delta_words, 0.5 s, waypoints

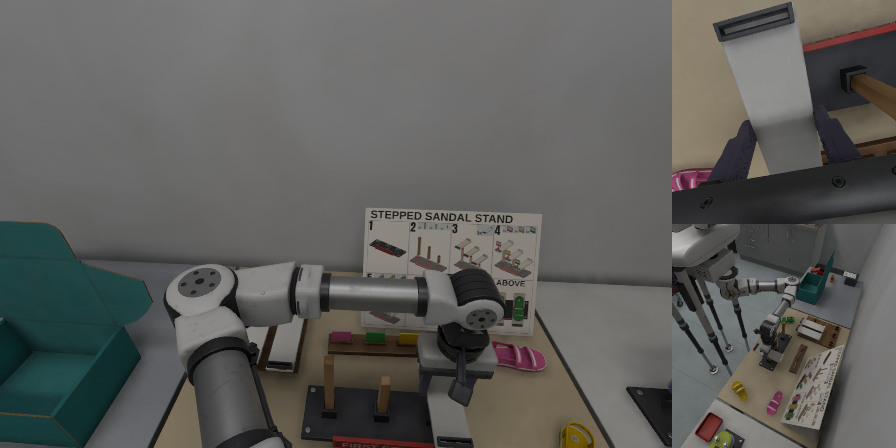R 187 551 305, 0 100 0, -100 0 7, 57. Base. Camera 669, 0 56 83, 100 0 0

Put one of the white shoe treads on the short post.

R right 1 down 3 tipnear 1 close 10 B500500500
